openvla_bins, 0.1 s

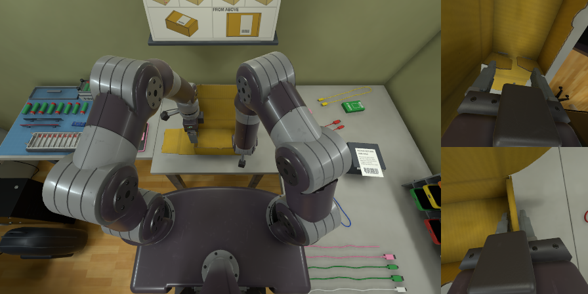R 107 -42 817, 13 -15 98, 99 -7 -15, 25. L -107 -64 767, 0 45 89, 2 89 -45, 77. Base. Head 0 63. Camera 1535, 0 -45 -89

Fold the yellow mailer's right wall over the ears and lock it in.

128 128 128 128 128 128 67 125 126 122 129 124 121 99 128 128 128 128 128
